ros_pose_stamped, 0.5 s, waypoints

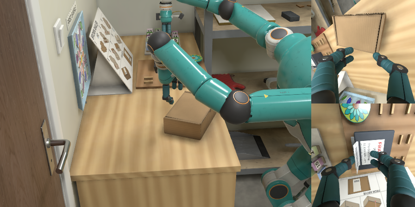R 510 -587 123, 2 14 -99, 9 99 14, 33, tips 0 -26 146, 12 24 147, -12 25 147. L 552 10 157, -21 -35 -91, 43 80 -41, 46, tips 0 32 146, 12 -30 146, -12 -31 147. Base. Camera 699 1240 801, -6 -87 -48, -100 9 -4
right_pose: {position: {x: 0.5103, y: -0.5875, z: 0.1230}, orientation: {x: 0.043, y: 0.996, z: 0.072, w: 0.006}}
right_gripper: {position: 0.0334}
right_thumb: {thumb_x: 0.0000, thumb_y: -0.0257, thumb_z: 0.1456}
right_index: {index_x: 0.0115, index_y: 0.0242, index_z: 0.1468}
right_middle: {middle_x: -0.0115, middle_y: 0.0254, middle_z: 0.1467}
left_pose: {position: {x: 0.5521, y: 0.0100, z: 0.1573}, orientation: {x: -0.243, y: -0.947, z: 0.202, w: 0.061}}
left_gripper: {position: 0.0459}
left_thumb: {thumb_x: 0.0000, thumb_y: 0.0324, thumb_z: 0.1459}
left_index: {index_x: 0.0115, index_y: -0.0304, index_z: 0.1464}
left_middle: {middle_x: -0.0115, middle_y: -0.0308, middle_z: 0.1466}
base: {forward: 0.0000, left: 0.0000, turn_left: 0.000}

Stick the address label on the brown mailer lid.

right_pose: {position: {x: 0.5097, y: -0.5946, z: 0.1216}, orientation: {x: 0.043, y: 0.999, z: 0.022, w: 0.008}}
right_gripper: {position: 0.0114}
right_thumb: {thumb_x: 0.0000, thumb_y: -0.0150, thumb_z: 0.1446}
right_index: {index_x: 0.0115, index_y: 0.0135, index_z: 0.1469}
right_middle: {middle_x: -0.0115, middle_y: 0.0147, middle_z: 0.1459}
left_pose: {position: {x: 0.5522, y: 0.0105, z: 0.1573}, orientation: {x: -0.243, y: -0.947, z: 0.202, w: 0.061}}
left_index: {index_x: 0.0115, index_y: -0.0308, index_z: 0.1464}
left_middle: {middle_x: -0.0115, middle_y: -0.0307, middle_z: 0.1467}
base: {forward: 0.0000, left: -0.0001, turn_left: 0.000}
